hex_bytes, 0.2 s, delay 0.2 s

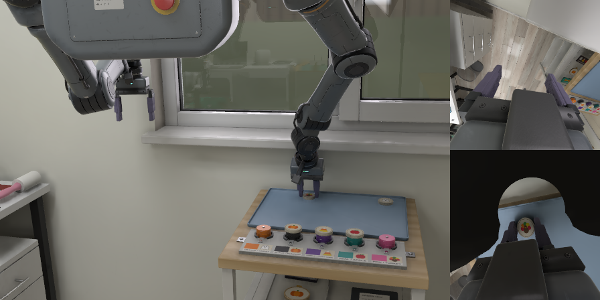R 240 563 1514, 12 91 40, 96 0 -29, 37. L -292 322 1592, 0 100 0, 99 0 -13, 94. Base. Camera 586, -1 27 96, 100 4 0

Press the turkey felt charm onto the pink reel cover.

74F8C77198008008009F4800800800800800800000800800800
